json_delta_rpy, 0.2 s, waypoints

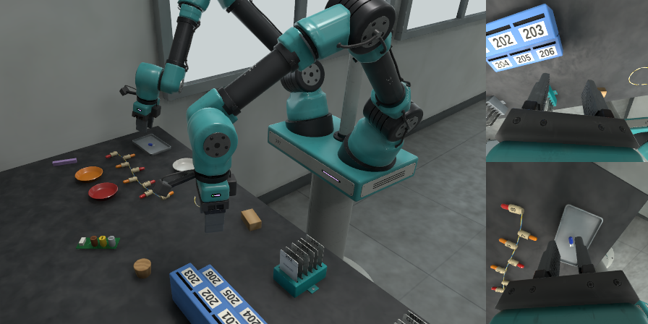R 596 -367 85, 15 -19 -97, -78 -63 1, 28. L 692 304 168, 5 -2 -100, -33 -94 0, 56. Camera 995 898 693, -47 -72 -51, -84 54 0

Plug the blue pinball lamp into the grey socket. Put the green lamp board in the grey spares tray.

{"right": {"position": {"x": -0.1, "y": 0.0, "z": -12.0}, "rotation": {"roll": 0.1, "pitch": -0.1, "yaw": -0.1}}, "left": {"position": {"x": 35.3, "y": -46.4, "z": -14.0}, "rotation": {"roll": -0.3, "pitch": -0.4, "yaw": -2.5}}}
